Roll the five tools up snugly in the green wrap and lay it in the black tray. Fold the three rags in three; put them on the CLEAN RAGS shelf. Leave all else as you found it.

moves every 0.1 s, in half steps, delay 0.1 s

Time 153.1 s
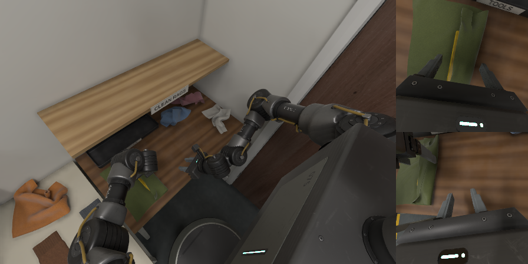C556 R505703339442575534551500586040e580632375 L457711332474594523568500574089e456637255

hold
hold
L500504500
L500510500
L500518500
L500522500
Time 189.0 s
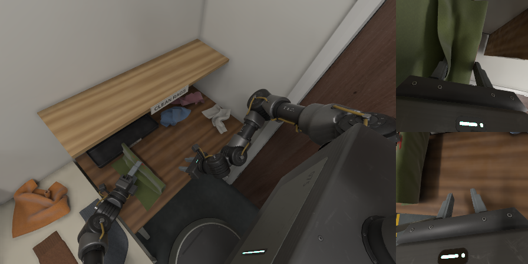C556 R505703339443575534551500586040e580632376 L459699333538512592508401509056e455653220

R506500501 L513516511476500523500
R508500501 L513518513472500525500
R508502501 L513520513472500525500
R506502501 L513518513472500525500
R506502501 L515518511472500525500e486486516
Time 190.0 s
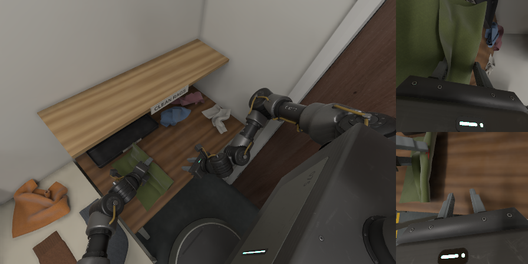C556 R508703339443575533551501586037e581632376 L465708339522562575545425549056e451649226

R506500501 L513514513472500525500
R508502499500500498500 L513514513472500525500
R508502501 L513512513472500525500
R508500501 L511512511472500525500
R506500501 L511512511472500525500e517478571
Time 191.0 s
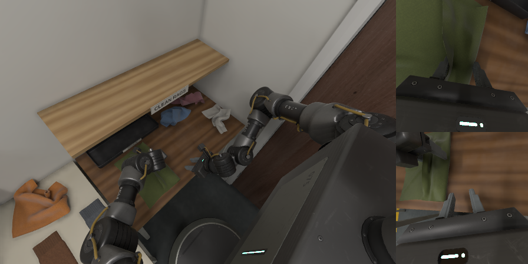C556 R512704340444576533551500586034e582631377 L471715345487592537567480572052e461641256

Re498496502 L504504504489500509497
hold
L500506496498500500497
hold
L500500502500500500497
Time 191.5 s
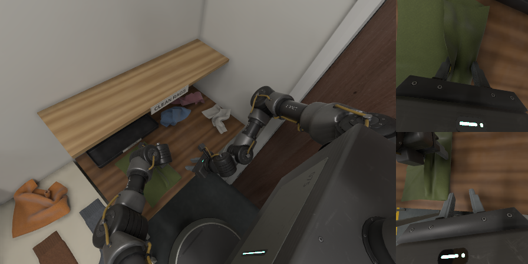C556 R512704340444577532551501586034e583630378 L472715346481593531568490573047e466638263

hold
L500500500500500500497
hold
L500502498500500500497
L500502500
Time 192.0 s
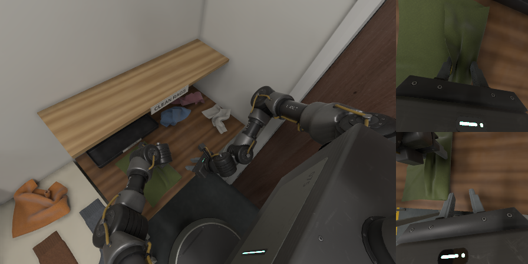C556 R512704340444577532551501586034e583630378 L472715346481593531568490573041e466638263

L500504500500500500497
hold
L500504500500500500497
hold
hold
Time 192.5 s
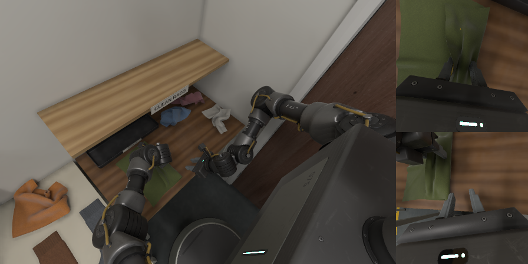C556 R512704340444577532551501586034e583630378 L472715346481593531568489573038e466638263

hold
hold
hold
hold
hold
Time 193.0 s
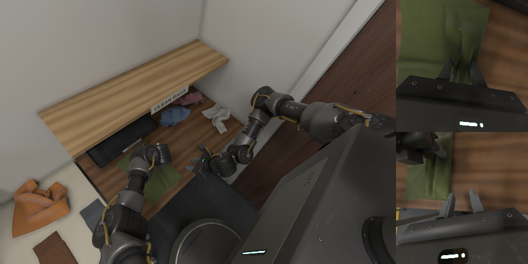C556 R512704340444577532551501586034e583630378 L472715346481593531568490573038e466638263

hold
hold
hold
hold
hold
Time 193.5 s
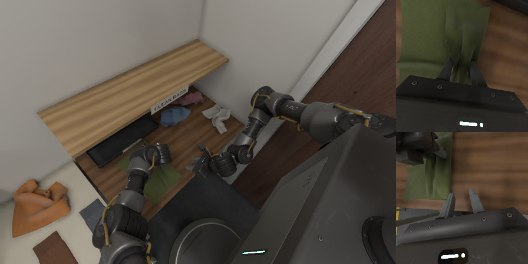C556 R512704340444577532551501586034e583630378 L472715346481593531568490573038e466638263

hold
hold
hold
hold
hold
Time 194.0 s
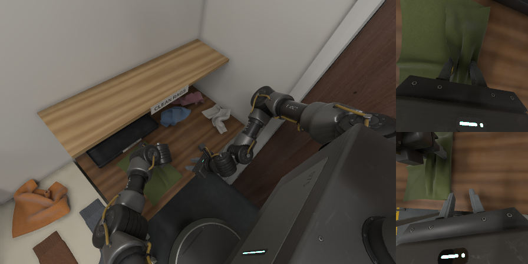C556 R512704340444577532551501586034e583630378 L472715346481593531568489573038e466638263

hold
hold
hold
hold
hold
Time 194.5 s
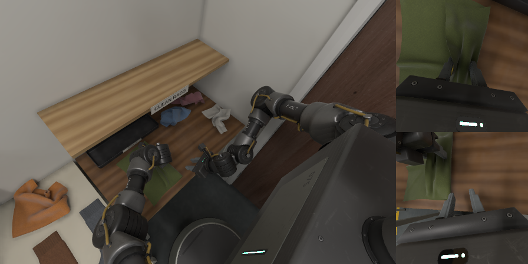C556 R512704340444577532551501586034e583630378 L472715346481593531568489573038e466638263

hold
hold
hold
hold
hold
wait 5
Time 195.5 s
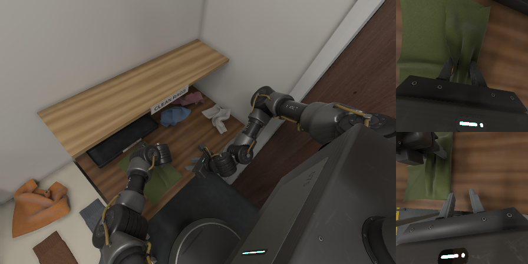C556 R512704340444577532551501586034e583630378 L472715346481593531568490573038e466638263

hold
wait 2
L498490498500500498512
L493478495500500500513
L481464490502500504500
L468456485505502508506
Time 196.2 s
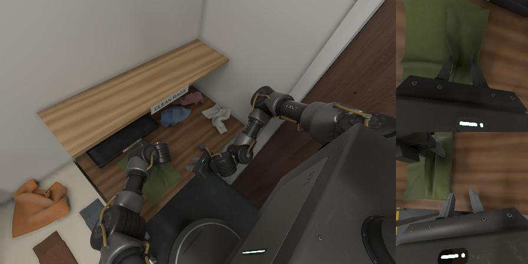C556 R512704340444577532551501586034e583630378 L471712346481593531568489573049e465638262

L452466485505506510500
L440484488505510512493
L433496491505512514500
L431498491505514514496
L433496491505514514500e455478474
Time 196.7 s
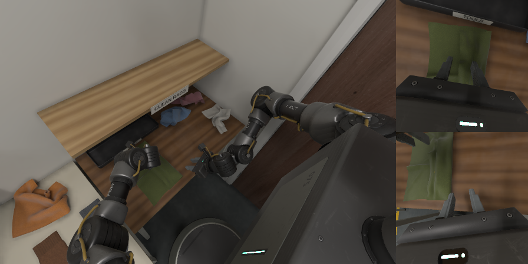C556 R512704340444577532551501586034e583630378 L456706343474589538575494566040e453636254

L435496491505514514497e457476474
L441496492505512514500
L449498493505510512500
L463498494503506508500
L473498495502504504500
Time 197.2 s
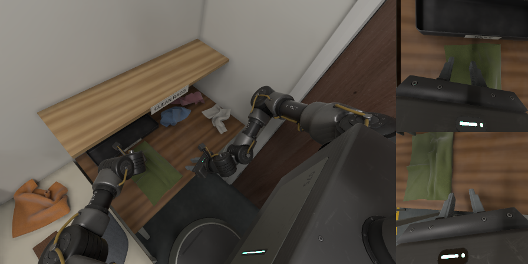C556 R512704340444577532551501586034e583630378 L442706341469584544581499559037e445631249

L488498497500502502500
hold
hold
hold
R486500485498500496500 L498502502
